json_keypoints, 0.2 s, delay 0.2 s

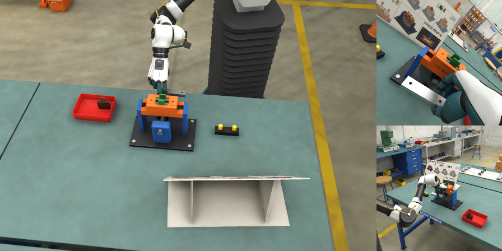R 513 -502 991, 7 -1 -100, 97 -25 7, 19, tips 15 30 124, 24 63 125, 6 63 125, -10 40 58, -21 40 53. Base. Camera 1425 -546 1946, -60 10 -79, 15 99 0
{"arm": {"points": [504.8, -501.1, 1111.1, 494.0, -497.5, 990.1, 531.2, -507.1, 992.6], "thumb": [14.6, 29.5, 124.2], "index": [24.3, 62.8, 125.5], "middle": [6.0, 63.3, 124.6], "ring": [-9.5, 40.1, 58.0], "little": [-21.1, 39.9, 52.6]}, "base": [0.0, 0.0, 0.000]}

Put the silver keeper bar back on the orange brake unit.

{"arm": {"points": [536.5, -523.3, 1200.9, 545.5, -522.3, 1080.7, 568.5, -528.3, 1084.7], "thumb": [18.2, 58.3, 113.0], "index": [21.4, 48.1, 119.7], "middle": [5.4, 50.8, 119.2], "ring": [-10.3, 41.9, 56.1], "little": [-21.2, 41.2, 51.4]}}
